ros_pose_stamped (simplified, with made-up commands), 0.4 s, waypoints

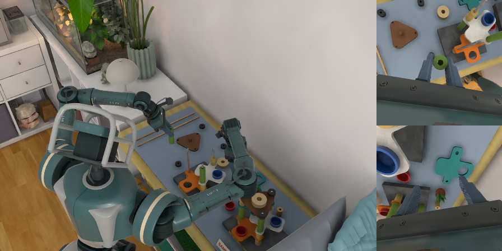R 558 -258 148, 0 -21 -98, 100 2 0, 77. L 498 45 249, 29 -40 -87, -81 -59 0, 24. Base. Camera -539 -740 1480, 61 41 -68, 53 -85 -3
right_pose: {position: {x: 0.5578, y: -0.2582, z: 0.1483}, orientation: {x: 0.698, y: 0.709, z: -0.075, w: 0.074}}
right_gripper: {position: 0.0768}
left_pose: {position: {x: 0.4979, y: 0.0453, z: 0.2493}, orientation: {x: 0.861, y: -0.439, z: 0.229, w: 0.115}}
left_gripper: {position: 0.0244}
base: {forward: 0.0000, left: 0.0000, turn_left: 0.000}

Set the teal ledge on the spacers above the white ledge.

right_pose: {position: {x: 0.5898, y: -0.2842, z: 0.1159}, orientation: {x: 0.530, y: 0.842, z: -0.055, w: 0.088}}
left_pose: {position: {x: 0.4673, y: -0.0536, z: 0.3025}, orientation: {x: 0.861, y: -0.440, z: 0.229, w: 0.116}}
left_gripper: {position: 0.0197}
base: {forward: 0.0000, left: 0.0002, turn_left: 0.000}
